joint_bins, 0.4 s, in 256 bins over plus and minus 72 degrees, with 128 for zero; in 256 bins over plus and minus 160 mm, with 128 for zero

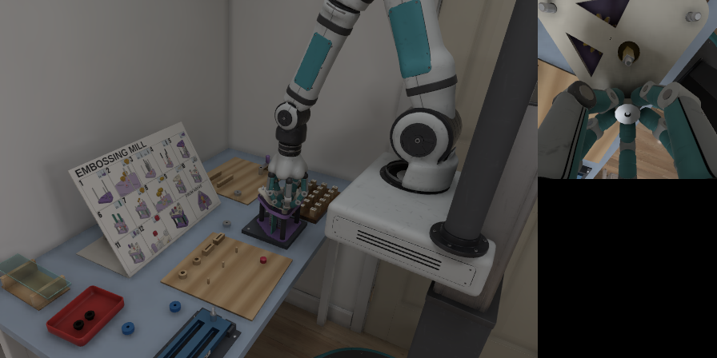R joints 1 15 144 -1 21 -162, 375 -4 143, 0 0 -100, -95 32 0, 23, tips 0 -19 147, 19 -6 147, 12 16 147, -11 16 147, -18 -5 147. Torso joints 721. Base. Camera -65 792 686, 47 -75 -46, -83 -55 5

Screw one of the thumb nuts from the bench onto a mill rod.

128 128 128 128 129 203 10 128 132 126 121 131 124 124 122 125 132 123 124 134 130 125 128 128 128 128
